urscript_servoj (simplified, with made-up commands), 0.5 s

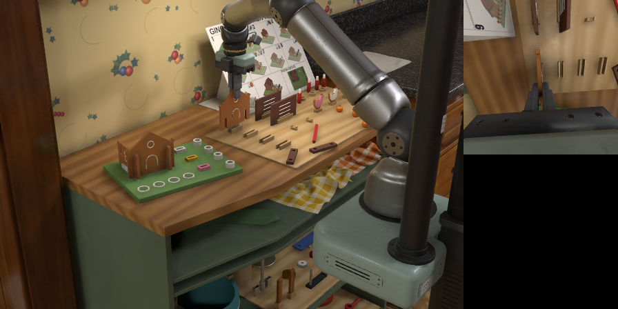R joints 0 49 -31 68 24 69 60, 659 -177 126, 0 0 -100, -100 0 0, 6. Torso joints 533. Base. Camera -477 1139 748, 60 -68 -43, -75 -66 -1
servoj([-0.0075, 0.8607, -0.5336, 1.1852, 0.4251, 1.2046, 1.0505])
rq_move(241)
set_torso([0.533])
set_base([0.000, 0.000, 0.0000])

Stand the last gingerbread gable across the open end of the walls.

servoj([-0.0241, 0.8481, -0.5367, 1.1801, 0.4187, 1.2210, 1.0694])
rq_move(255)
set_base([0.000, 0.000, -0.0001])
